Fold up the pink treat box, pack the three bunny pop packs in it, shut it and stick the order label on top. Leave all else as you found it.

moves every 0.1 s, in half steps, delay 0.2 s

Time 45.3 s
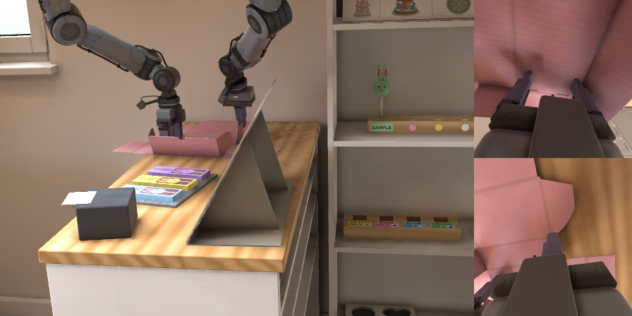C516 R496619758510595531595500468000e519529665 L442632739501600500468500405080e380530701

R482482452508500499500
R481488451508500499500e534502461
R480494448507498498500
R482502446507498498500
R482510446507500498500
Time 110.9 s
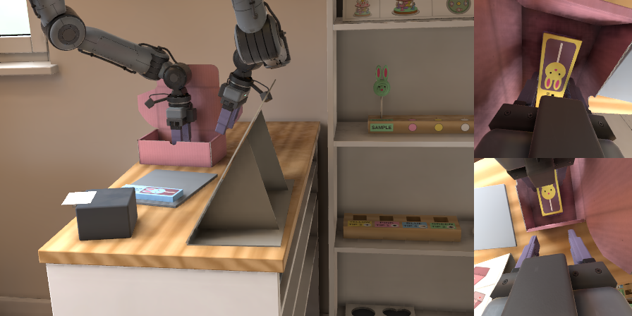C516 R483609699464593512530500595060e508538617 L452628710500600500472500404054e386531674

hold
L498500499500498500513
L500500500
hold
hold
hold
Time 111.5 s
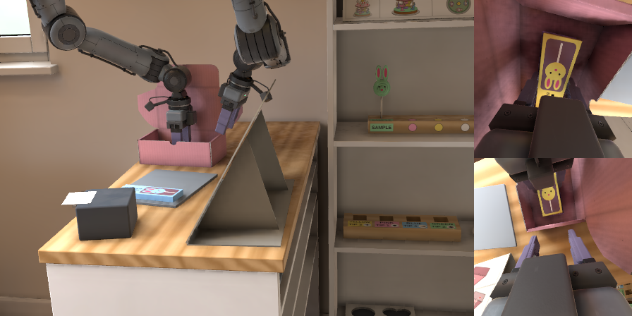C516 R483609699464593512530500595060e508538617 L452628710500600500473500404054e386531674

hold
L500494500
L501466498
L498434496
L497410485
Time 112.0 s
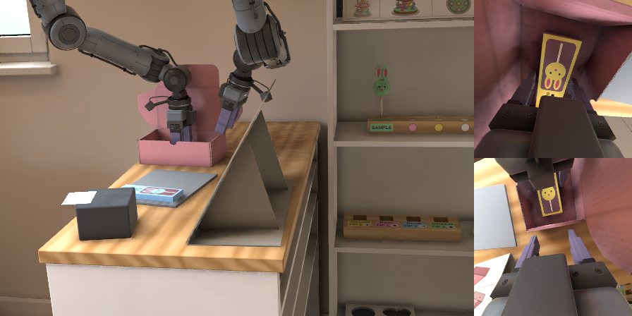C516 R483609699464593512530500595060e508538617 L452626709500600500473500404067e385531673

L491404467
L485436426500502500500
L477478386500504500500
L474500363499506502500
L475502362
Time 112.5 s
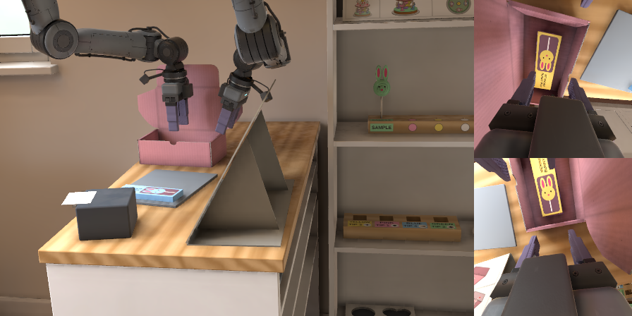C516 R484609700464593512530500595060e508538617 L450606698501600500472501404067e379538655

L477502363499504502500
L475504362500506500500
L476504365500506500500
L476504367499504502500
L479514373498504499500
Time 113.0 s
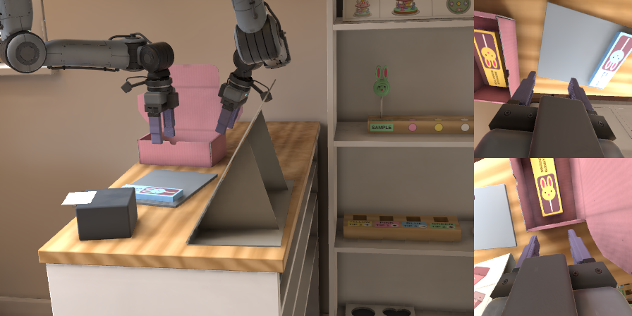C516 R483609699464593512530500595060e508538617 L443606660500600501467501406067e362540639

L478528384498504499500
L477538417
L486540445
L494528472
L496514489
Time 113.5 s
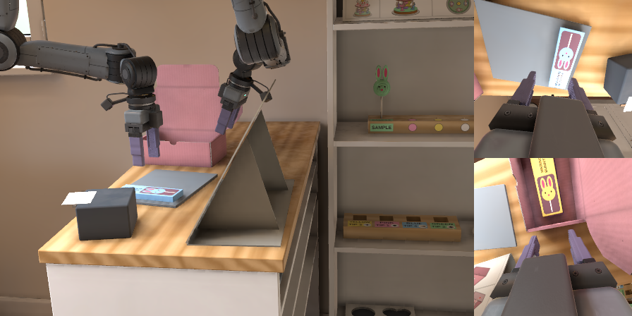C516 R483609699464593512530500595060e508538617 L437614629500600501464501407067e356539649

hold
hold
hold
hold
L507522498500502500505
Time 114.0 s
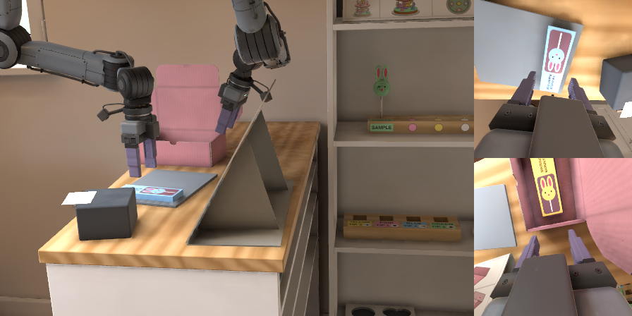C516 R483609699464593512530500595060e508538617 L436616627500600500464500407067e356538651

L511542496
L510548498e534500528
L504544498499500502500e529498521
L502538501e521498512
L502530501500500500500
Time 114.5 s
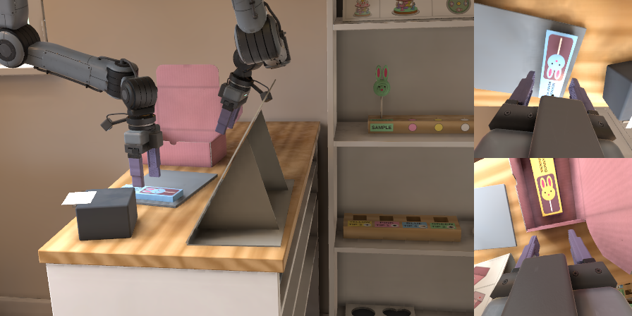C516 R483609699464593512530500595060e508538617 L438624627500600500463500407072e362538656

L500518500
L501506498
L500502497
hold
hold
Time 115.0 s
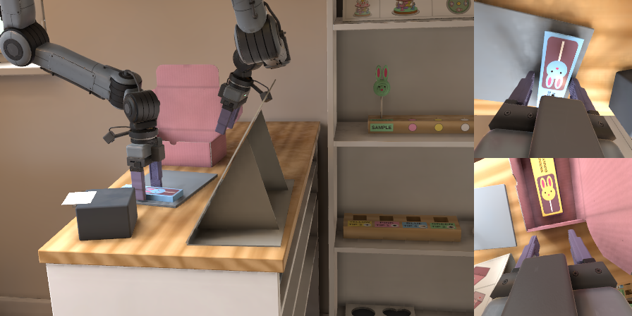C516 R483609699464593512530500595060e508538617 L438630627500600500463500407072e365538657

hold
L502500501500500500480
hold
hold
hold
hold
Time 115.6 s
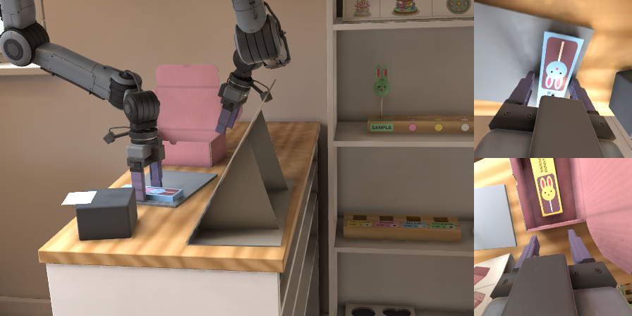C516 R483609699464593512530500595060e508538617 L438630627500600500463500407056e365538657

hold
L500492500
L498462499
L500428503
L505406522
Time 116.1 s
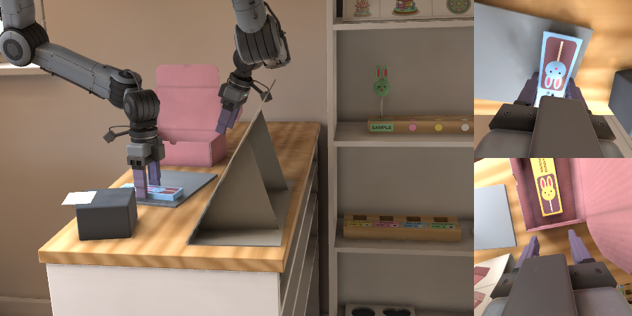C516 R484609699464593512530500595060e508538617 L438626627500600500463500407054e363538656

L509404549500498500500
L514436591500496500500
L518474628502496501500
L521494648502496501500
L524498648500494500500
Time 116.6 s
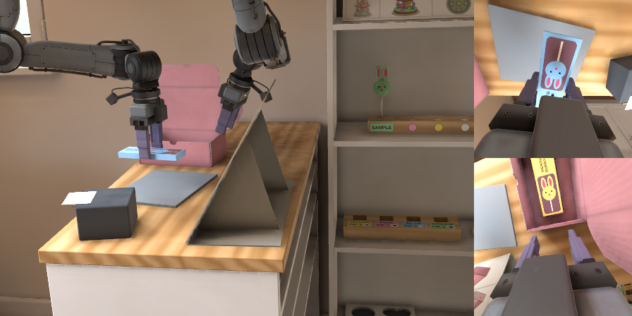C516 R483609699464593512530500595060e508538617 L442607650500600500466500406054e360540639

L525498647
L524496648503496500500
L524496648503494500500e559486586
L524498645500494500500
L525512631500496500500
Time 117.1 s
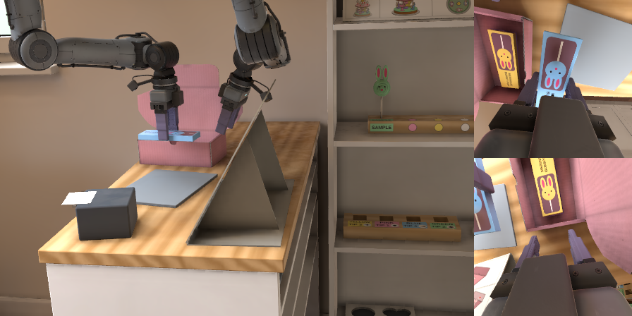C516 R483609699464593512530500595060e508538617 L448607686500600500470500405054e376539651

L520534609
L510558567
L501572524501498498500
L498562499
L498540496
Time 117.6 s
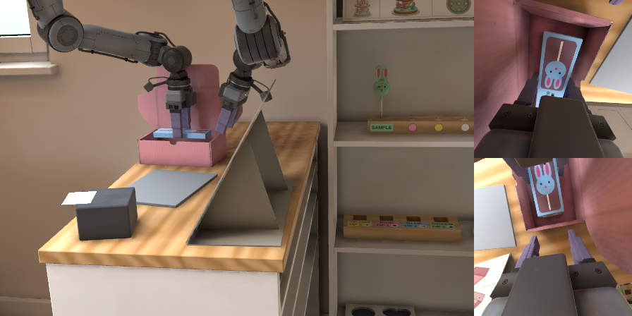C516 R483609699464593512530500595060e508538617 L452620710500600499472499404054e384531673

L500520500
L498508499
hold
L498502499
hold
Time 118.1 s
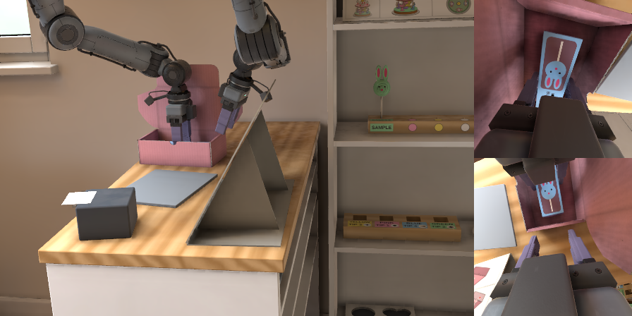C516 R483609699464593512530500595060e508538617 L452624710500600500472500404054e384531674

hold
L500500500500500500513
hold
hold
hold
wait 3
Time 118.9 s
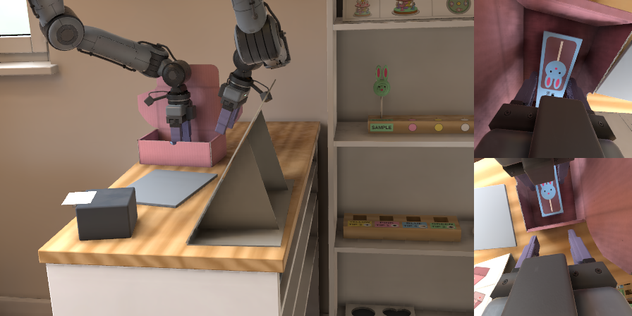C516 R483609699464593512530500595060e508538617 L452624710500600500472500404067e384531674

hold
R500496500 L500496500
R500484500e496484502 L500484500e501482498
R500468500e496466502 L500468500e501464498
R500456500e499456502 L502456501e500456500
R500456500e499458502 L500458500e500458500
R500464500e500460500 L498466499e502460501
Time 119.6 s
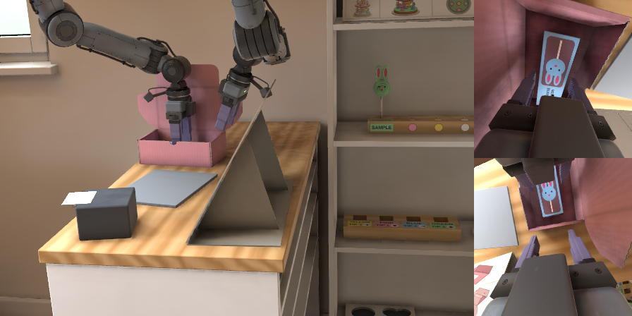C516 R483603699464593512530500595060e508532617 L452619710500600500472500404067e384525674

R500482500e500476500 L498480499e502474501
hold
R498500499
hold
hold
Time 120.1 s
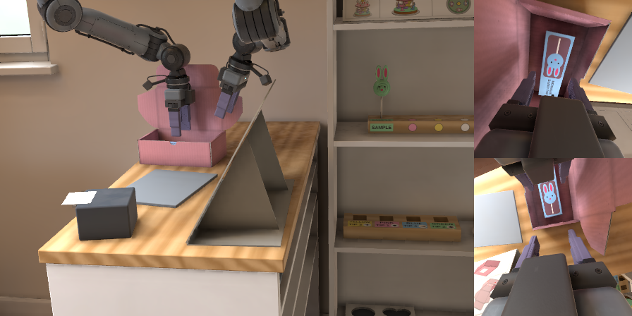C516 R484598699464593512530500595060e508527617 L452612710500600500472500404067e384519674

R499502502 L499496502503500500505
R490518502498498499500 L492470504513504487500
R482538503 L481440505524510473500e384514491
R472550503500498500500 L470422502530514465500
R475554503500498500500 L473410499533516462500
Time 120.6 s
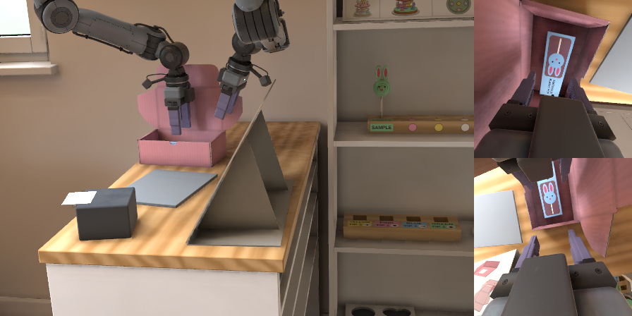C516 R482600700464593511529500596060e507527618 L452608711507599507470509405072e371521673

R485548503 L475406503537518458500
R493538502 L473406511536518455500
R499526502 L474410523538518453500
R502516501 L477418535541518453500
R503508497 L478428549541518453500
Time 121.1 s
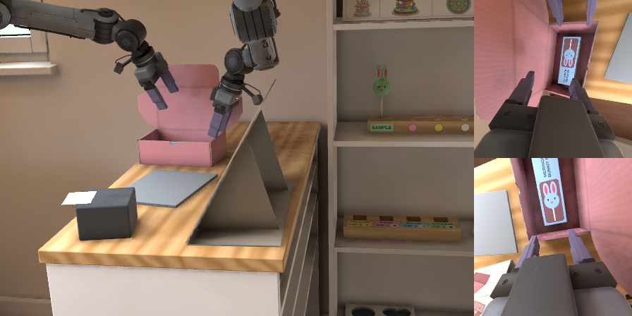C516 R477613700464593510528501596060e506527620 L444583713546583533468550419072e332511673

R502508494 L483436559541516456500
L503468557532512467500
L526510547515506484500
L540530540505502494500
L539534534
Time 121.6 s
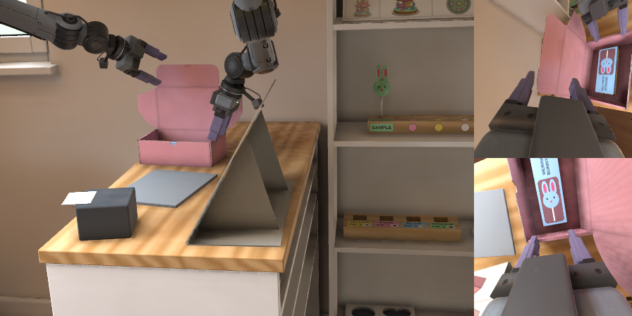C516 R478614701464593511528500596060e507527619 L443570727576547546483582445072e325507671

L525538520510500498500
L509538505521500494500
L498540493530500491500
L496544489532498492500
L493552484531498494500
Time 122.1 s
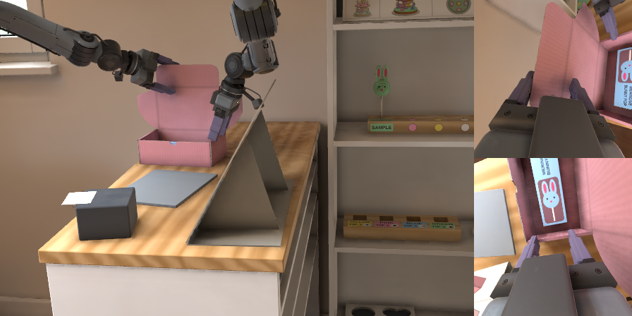C516 R478614701464593511528500596060e507526619 L449577733578536550488589455074e335514670

L496534492533500491500
L496528492532500492500
L496524489532498492500
L496522489530500491500
L498520490528500491500
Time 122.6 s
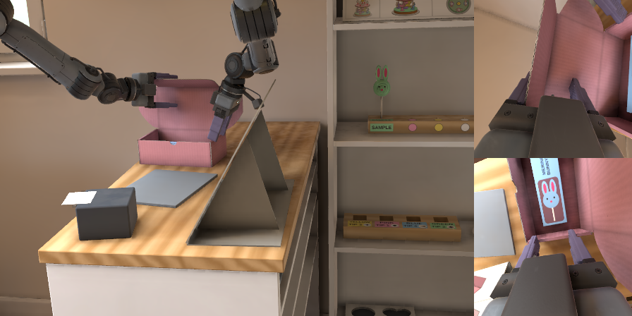C516 R478614701464593511528500596060e507527619 L448587730580513558495599484072e348522662

L498518493526498493500
L496518492525498495500
L490504497506496499500
L479488506481492508500e431484521
R502502494498500499500 L470478512466490511500e395468541
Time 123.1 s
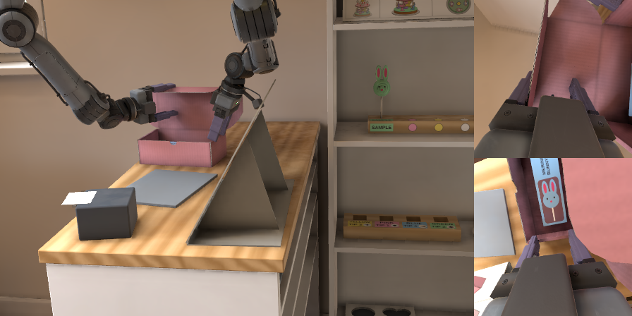C516 R478614701464593511528500596060e506527619 L447591728580494560502600508072e362526657

R509480495 L464474512456488513500e386456539
R518448497497500497500 L457474512451486517500e390448532
R529420505497500495500 L444480522452482521500e405446529
R538410507496500492500 L438486529454482522500e426448528
R539420506498500490500e518492519 L447492524461486520500
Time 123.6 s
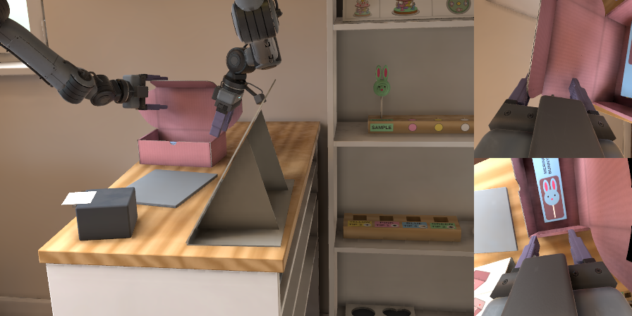C516 R480606700465593510528500596060e508527618 L437585731571527565490595470072e333514667

R532434508499500492500e553480527 L458496520469488516500
R531440507498498493500e599460534 L465498515473490514500
R534442515497498495500e616442547 L469500513467492515500
R539442529497500495500e605428564 L474506513458492520500
R535458549497500495500e575432573 L482510509451494522500
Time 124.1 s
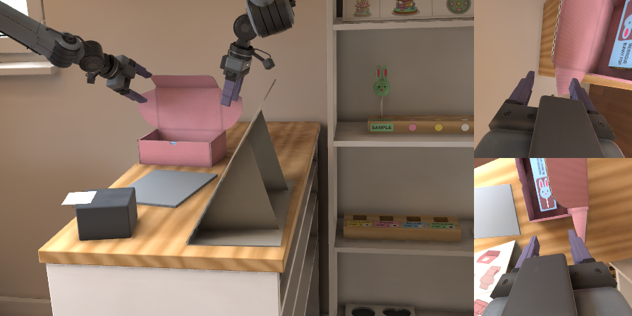C516 R491585703473596509528499596060e526519626 L423583737554562556480575436072e322504673

R528490564497500497500e536444576 L488512506447496521500
R512522556e511462560 L490512502446498523500
R496542530e501480534 L493510499446498523500
R492540509e496496512 L495510496447498521500
R494520501 L497510495448498520500
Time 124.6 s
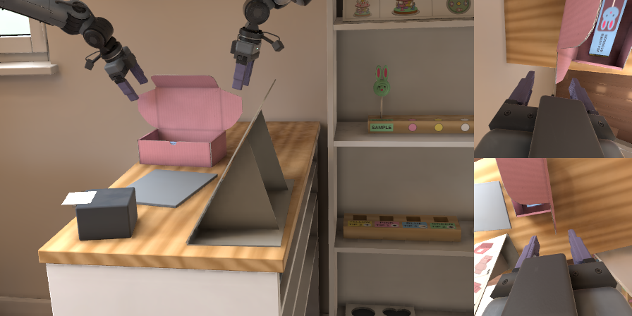C516 R496585716476597507528500596060e536506642 L420586739536591521472532409072e332500688

L500504497460498514500
L503500497477498510500
L501502496489500504500
hold
L501502498
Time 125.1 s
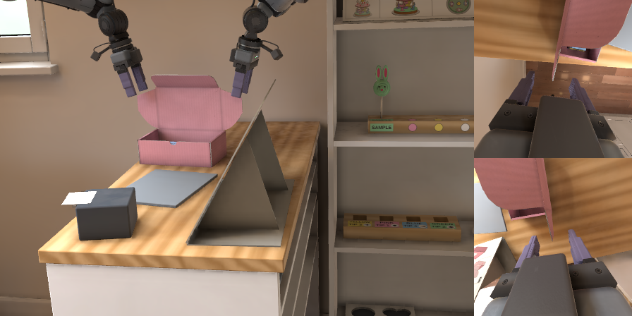C516 R495587716475597507528500596060e535506643 L419587738525597494472501404072e348499698

hold
hold
hold
R497520500503502500460 L507520498500500500460
R496536499504502501460 L513536497503500500460
R495528496503502500460 L509528495503502500460
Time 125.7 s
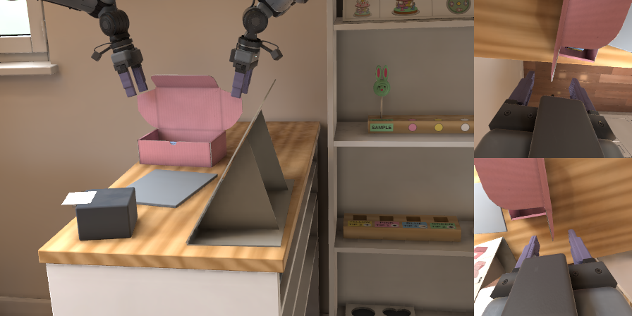C516 R495589716476597508528499596060e535507642 L419589738525597493472501404072e349499698

L503508500
R499500502500500500460 L499500504500500500460
R500500500500500500470 L499500502500498500460
L500500500500500500468
R500500497500504500500 L500500497500496500500
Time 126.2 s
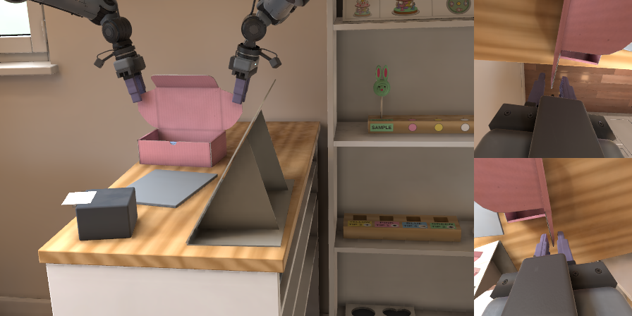C516 R494592716476597509529498596020e534508641 L421592738525597494471502404032e350500697

R498500490500522500500 L500498490500478500500
R493500484499542502500 L498500480498458499500
R488502480499552502500 L497502475498448499500
R485500480499554502500 L499502476498446499500
R484500482499554502500 L503502477498446499500
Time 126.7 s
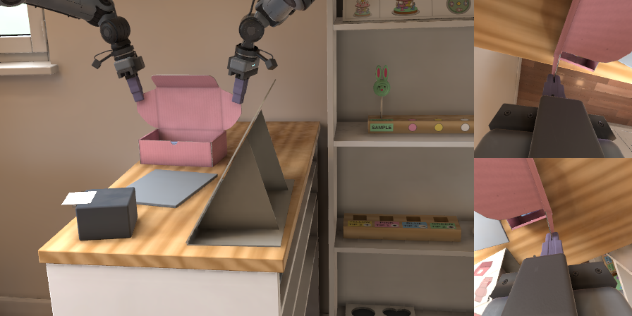C516 R493592713478596515554499584001e534511634 L420592734526597501498501400001e345504692

R483502486499552502500 L505502478498446499500
R480502486499552502500 L508502478500448500500
R480502486500552500500 L508502478500448500500
R477502487503552500500 L512504476501448498500
R477504487506552499500 L512504476505448497500
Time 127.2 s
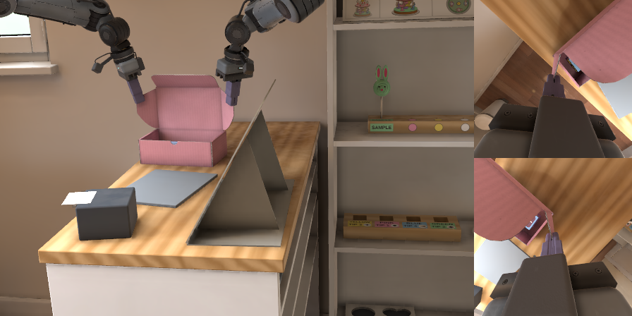C516 R488592708488596524588499547001e531517623 L422592728523596513547501412001e341510682

R474504487507552501500 L514506476507448495500
R473506489507550501500 L516508477508448493500
R475508490512550502500 L518510478511450493500e495514471
R473510489514550501500 L518512478512452492500e495508481
R472512490520546501500 L516514477516454487500e491500492
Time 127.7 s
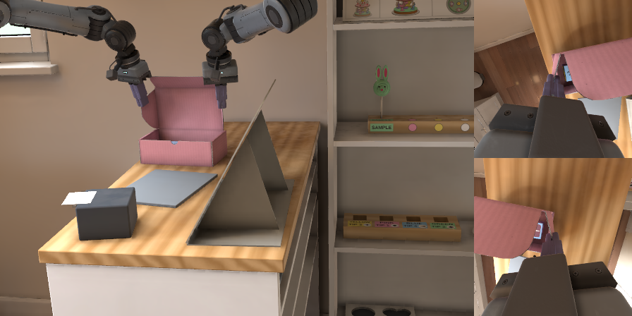C516 R481594705504593536600498493001e527520614 L426594721516593532587503450001e340515672

R473516489526540500500 L513518474523460485500
R479522485530526498500 L510524475527474486500
R485524483532514495500 L503528477528486487500
R489528481535506492500 L499530479533494488500
R492534481539502490500e451518525 L495536478538498487500
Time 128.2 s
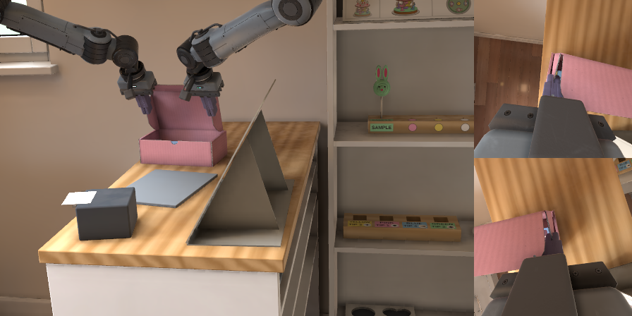C516 R476598701518582554594502466001e531517623 L428598716515582556597498477001e340513676

R495538481541500487500e428534501 L494540479543502488500
R497538482543500486500e414538489 L493542484542502490500
R497534485538498487500 L494536488539502490500
R498520493525500492500 L496522492526502493500
R500508497511500496500 L500510497513500497500
